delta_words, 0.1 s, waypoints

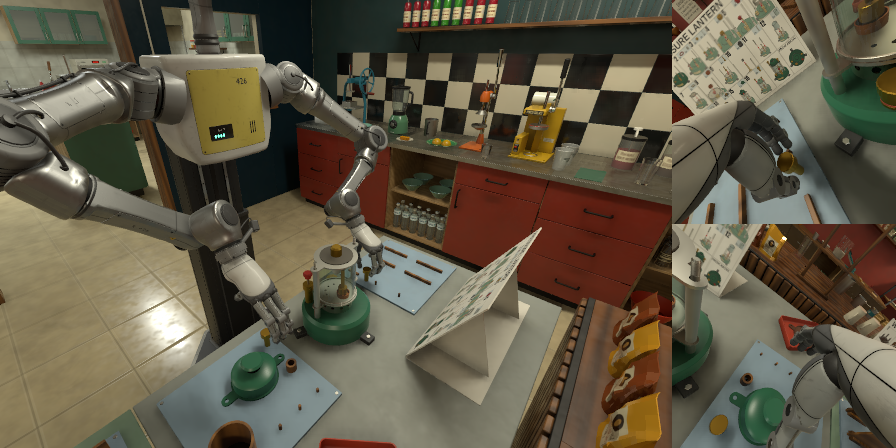R -166 523 525, -3 100 3, 74 4 -67, 104, tips 6 -30 123, 25 132 121, 7 132 122, -11 133 118. L 99 641 855, 0 100 0, -75 0 66, 39, tips 14 -23 134, 26 -78 135, 7 -78 136, -11 -43 72. Base. Camera 700, 0 48 88, 100 0 0

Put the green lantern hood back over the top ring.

R left 14 down 19 near 15 tipnear 3 tipright 3t500500500i500500500m500501499r500501499 L right 1 away 1 tipaway 0 open 1t500501500i500501500m500500500r500499499 B500500500
